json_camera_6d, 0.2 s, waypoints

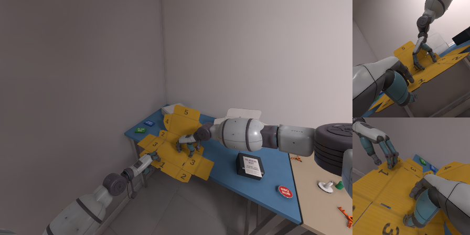R 59 234 824, 0 84 55, -82 -31 48, 60, tips 21 17 153, 30 97 155, 6 98 155. L -129 287 766, 40 33 85, -44 89 -14, 30, tips 21 -33 153, 30 -83 154, 6 -83 155. Base. Head 15 33. Camera 1547, 0 -84 -54
{"right": {"position": [0.059, 0.234, 0.824], "rotation": [-0.576, 0.447, -0.685, -0.818, -0.313, 0.483], "gripper": 0.060, "thumb": [0.021, 0.017, 0.153], "index": [0.030, 0.097, 0.155], "middle": [0.006, 0.098, 0.155]}, "left": {"position": [-0.129, 0.287, 0.766], "rotation": [0.803, 0.319, -0.503, -0.440, 0.887, -0.140], "gripper": 0.030, "thumb": [0.021, -0.033, 0.153], "index": [0.030, -0.083, 0.154], "middle": [0.006, -0.083, 0.155]}, "base": [0.000, 0.000, 0.000], "head": [0.260, 0.575]}

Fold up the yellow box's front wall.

{"right": {"position": [0.060, 0.243, 0.829], "rotation": [-0.577, 0.451, -0.681, -0.816, -0.298, 0.494], "gripper": 0.063, "thumb": [0.022, 0.017, 0.153], "index": [0.031, 0.101, 0.156], "middle": [0.005, 0.099, 0.155]}, "left": {"position": [-0.125, 0.282, 0.774], "rotation": [0.803, 0.318, -0.503, -0.440, 0.887, -0.141], "gripper": 0.030, "thumb": [0.021, -0.033, 0.153], "index": [0.030, -0.083, 0.155], "middle": [0.006, -0.083, 0.155]}, "base": [0.000, 0.000, 0.001], "head": [0.261, 0.575]}
